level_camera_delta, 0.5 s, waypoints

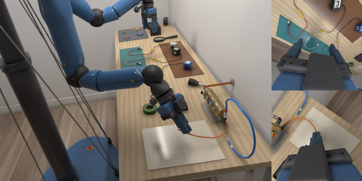R 114 558 588, 45 82 -36, -63 0 -78, 2. L 38 426 1339, 0 100 0, 49 0 -87, 94. Base. Camera 623, -6 54 84, 99 11 0

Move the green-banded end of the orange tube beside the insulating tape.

R444484551500564500498 L500500500 B500500500
